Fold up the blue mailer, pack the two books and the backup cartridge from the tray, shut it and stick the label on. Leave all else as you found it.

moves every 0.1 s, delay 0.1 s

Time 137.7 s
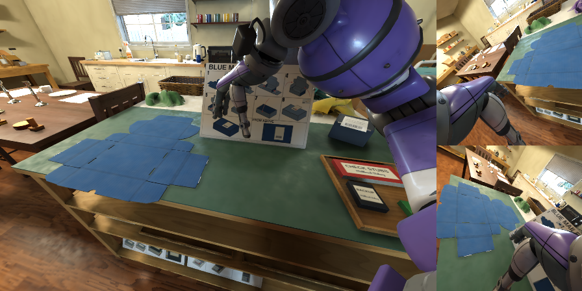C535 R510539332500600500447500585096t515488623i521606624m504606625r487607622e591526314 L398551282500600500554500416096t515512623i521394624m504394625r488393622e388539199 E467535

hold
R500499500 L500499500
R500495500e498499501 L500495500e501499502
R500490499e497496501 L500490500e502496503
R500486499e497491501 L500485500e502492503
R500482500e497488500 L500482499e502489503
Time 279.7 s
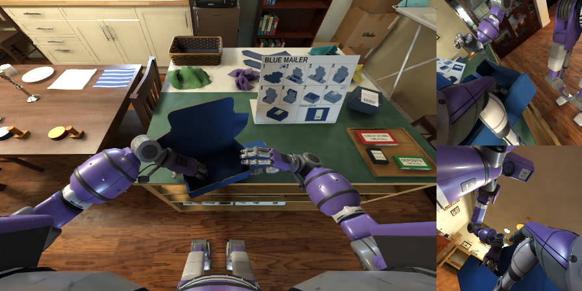C557 R530617305408539500461408501096t515488623i521601626m504607625r487607622e590595241 L475640304495600502400495503096t515513623i521394624m504394625r488393621e405585253 E500557

hold
Lm502498501
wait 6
Rt498503500
hold
hold
hold
hold
Rt498503501
Rt498504501
Lm502497500
Rt498505501
Rt497504500
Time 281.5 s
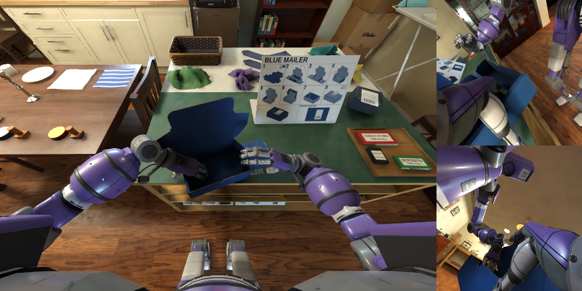C557 R530617305408539500461408501096t516489623i521601626m504607625r487607622e590595241 L474640304495600502400494503096t515513623i521394624m504393625r488393621e405585253 E500557

hold
hold
Rt497504501
Lm502498501
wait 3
Lm503498502
hold
hold
Lm502498501
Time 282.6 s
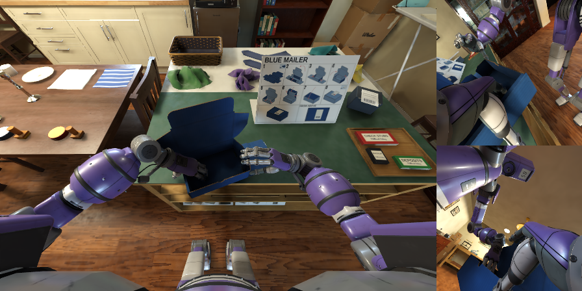C557 R530617305408539500461408501096t515489623i521602626m504607625r487607622e590595241 L475640304495600502400495503096t515513623i521394624m504394626r488393621e404585253 E500557

hold
Rt497503500
hold
hold
hold
hold
hold
Lm502498500
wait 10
Lm502498501
Lm502499502
hold
hold
hold
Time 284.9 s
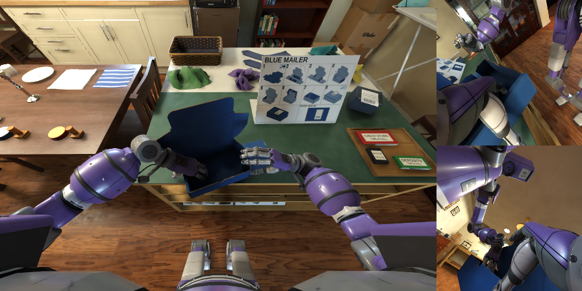C557 R530617305408539500461408501096t515489622i521602625m504607625r487607622e590595241 L475640304495600502400495503096t515513623i521394624m504394625r488393621e404585253 E500557

hold
hold
hold
Lm502498501
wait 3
Rt498503500
hold
Lm501497500
hold
hold
R512496503t499500501i500497500m500495500r500495500e507495504
R525492507501500500500t499504502i500492500m500490500r500490500e513491506 Lm502498501
R529492513500500495500t500505502i500491500m500488500r500489500
R525492519500500489500t501506501m500488500r500489500
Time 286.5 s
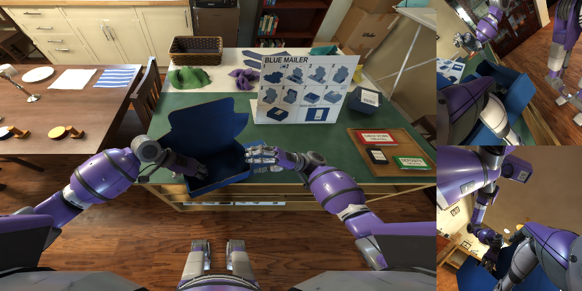C557 R536615306408540500460408500092t514491624i521596627m504600625r487600622e595592243 L475640304495600502400495503096t515513623i521394624m504393625r488393621e405585253 E500557

R516494524500500484500t500506500i500493499m500488500r500489500
R509495527500500482500t500510500i500490499m500488500r500489500
R505496528500500481500t500512500i500489500m500488500r500489500
R505496527500501480500t500513500i500488500m500488500r500488500
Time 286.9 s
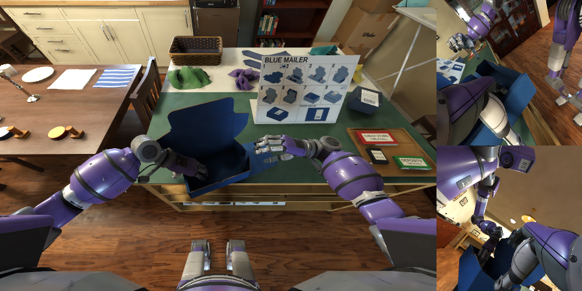C557 R543613318422563500437422500065t515503624i521583625m504583625r487585622e600586251 L475640304495600502400495503096t515513623i521394624m504393625r488393621e405585253 E500557

R505497526500501480500t500512500i500488500m500488500r500488500
R504497527500501480500t500512500i500489500m500493500r500489500
R503497528500501481500t500511500i500495500m499495500r500494500
R503498528500501481500t500510500i500497500m499497500r500496500
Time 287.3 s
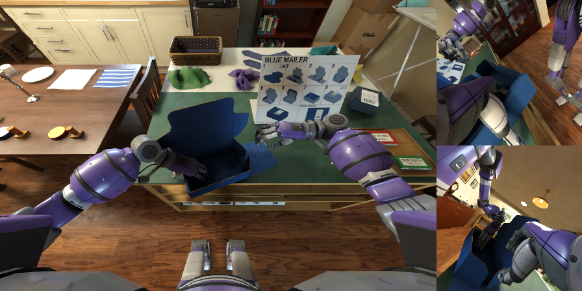C557 R546613328441581500419441501041t515516624i521571625m504572625r487572622e602580261 L475640304495600502400495503096t515513623i521394624m504393625r488393621e405585253 E500557

R502501527500501480500t501505499i500495499m500496499 L499506497
R499505524500500480500t501500500i500499500m500499500e496485526 L499505497m503499502
R497508524500500481500t500501500i500499500 L499503497
R495511524500501481500t500511498i500496499m500498499 L499502497
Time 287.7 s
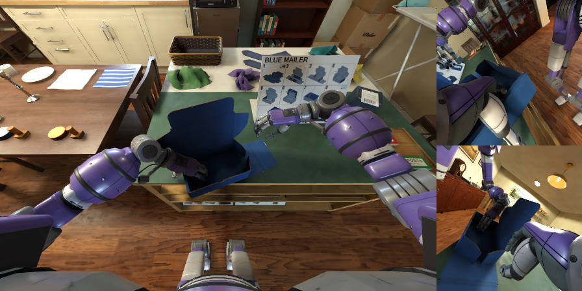C557 R547614339466594500406466502032t516522624i521568625m504569625r487570622e600574272 L474640304494600501400494503096t515513623i521394624m504393626r488393621e405585253 E500557

R494513523500501480500t500501500i500501500m500500501
R494513522500500480500t500503500i500499500m500499500 L500503497
R494514522500500481500t500496501i500503501m500501501 Lm502501500
R494516522501501481500
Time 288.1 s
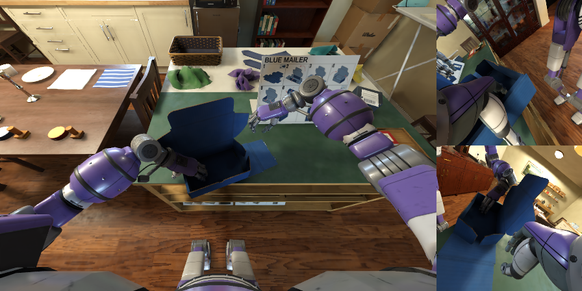C557 R546620349495600499400495503027t515526624i521567625m504569625r487570622e592570284 L474640304493600501400493503096t515513623i521394624m504392626r488393621e405585253 E500557

R495522518501501483500
R496528513500500487500i500501500
R497531506500500493500 Lm502502500
R499530501
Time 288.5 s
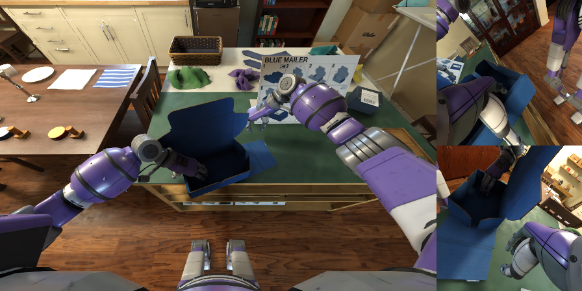C557 R545630356516599499401516503029t515525624i521569625m504569626r487570622e583570290 L474640303493600501400493503096t515513623i521394624m504392626r488393621e405585253 E500557

R501527497
R501520497 Lm501503500
R501511498
hold
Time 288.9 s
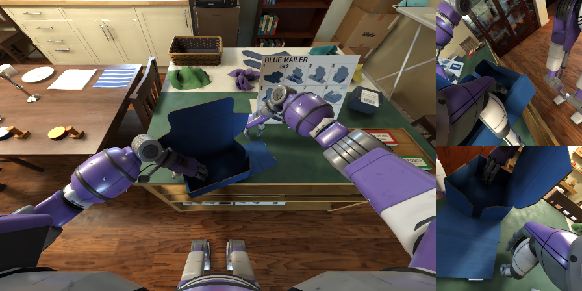C557 R545640355517599499402517504030t515525624i521569625m504569626r487570622e580573290 L474640303492600501400492504096t515513623i521394624m505393625r488393621e405585253 E500557

hold
R500501500
Lm500503501
hold
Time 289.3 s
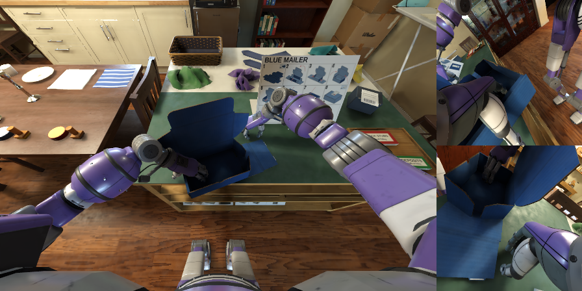C557 R545640355517599499402517504030t515525624i521569625m504569626r487570622e580573290 L474640303492600501400492504096t515513623i521394624m504393625r488393621e405585253 E500557

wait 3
Lm500504501
Lm500504502
hold
hold
R501500496
R503500491
R507500487500501500500
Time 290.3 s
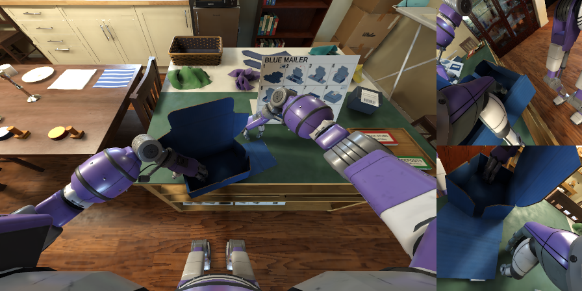C557 R546640353517599499402517504030t515525624i521569625m504569626r487570622e582573288 L475640303493600501400493504096t515513623i521394624m504393626r488393621e405585253 E500557

R510500485500502500500 Lm500504501
R512501483500503500500
R513501483500503500500
R512500483499503500500
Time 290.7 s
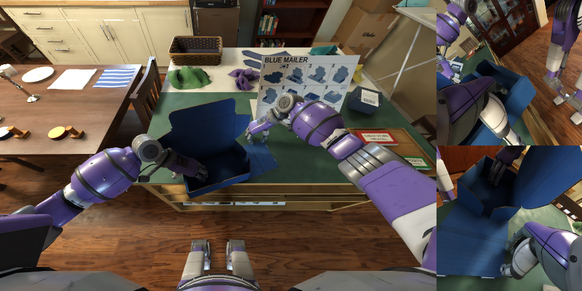C557 R550640347517599499402517507030t515525624i521570626m504569626r487570622e590575281 L475640303493600500400493504096t515513623i521394624m505394626r488393621e405585253 E500557

R512500483499503500500e520498485
R511501483500503500500i500499500
R511501482500504500500 Lm498503500
R510500482499504500500i500498500
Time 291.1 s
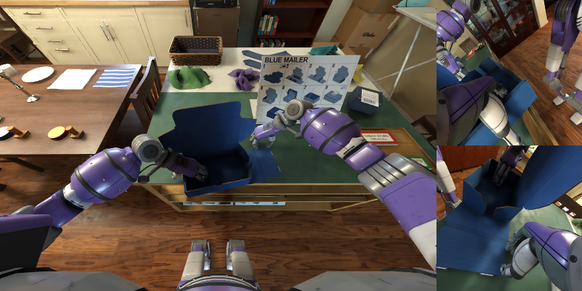C557 R555640339517599498402517512030t515524624i521570626m504569626r487570622e598574274 L475640303493600500400493505096t515513623i521394624m505395625r488393621e405585253 E500557

R509500482499503500500 Lm497502500
R508500483500503500500
R506501485 Lm497501501
R505501487500502500500i501499499 Lm498500501
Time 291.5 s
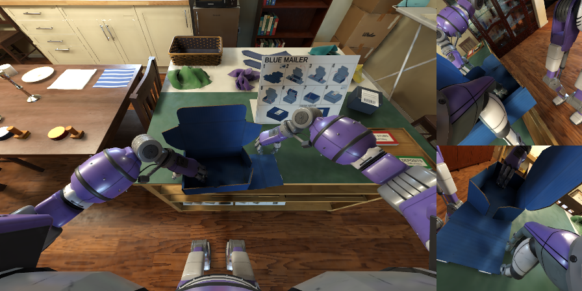C557 R558640332517598498403517517030t515524624i521569626m504569626r487570622e604574267 L474640303493600500400492504096t515513623i521394624m504395625r488393621e405585253 E500557

R505500487499502500500
R504500490499502500500
Lm499500501
hold
